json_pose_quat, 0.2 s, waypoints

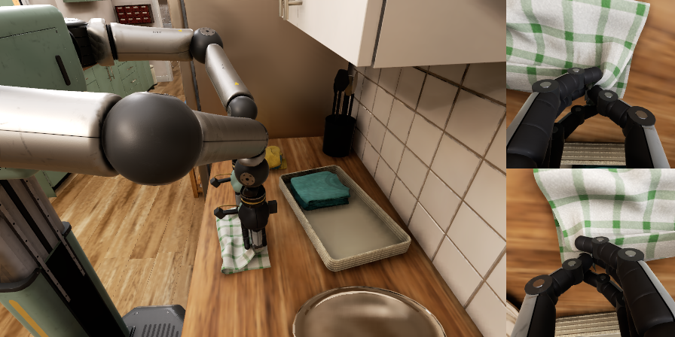R 521 -32 962, 0 1 -100, -14 99 1, 0, tips 0 -7 144, 23 -7 143, 0 9 149, -23 -5 144. L 495 111 963, -1 0 -100, -20 98 0, 0, tips 0 5 144, 23 2 144, 0 -12 148, -23 6 143. Base. Camera 524 -529 1524, 0 84 -55, 100 -3 -4
{"right": {"position": [0.521, -0.032, 0.962], "rotation": [0.002, 0.072, -0.997, -0.003], "gripper": 0.000, "thumb": [0.000, -0.007, 0.144], "index": [0.023, -0.007, 0.143], "middle": [0.000, 0.009, 0.149], "ring": [-0.023, -0.005, 0.144]}, "left": {"position": [0.495, 0.111, 0.963], "rotation": [0.004, 0.100, -0.995, -0.002], "gripper": 0.000, "thumb": [0.000, 0.005, 0.144], "index": [0.023, 0.002, 0.144], "middle": [0.000, -0.012, 0.148], "ring": [-0.023, 0.006, 0.143]}, "base": [0.000, 0.000, 0.000]}

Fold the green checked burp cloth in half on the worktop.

{"right": {"position": [0.513, -0.033, 0.977], "rotation": [0.003, 0.072, -0.997, -0.003], "thumb": [0.000, 0.003, 0.139], "index": [0.023, -0.006, 0.144], "middle": [0.000, -0.007, 0.143], "ring": [-0.023, -0.006, 0.143]}, "left": {"position": [0.487, 0.109, 0.978], "rotation": [0.006, 0.100, -0.995, -0.002], "thumb": [0.000, -0.007, 0.137], "index": [0.023, 0.004, 0.143], "middle": [0.000, 0.003, 0.142]}}
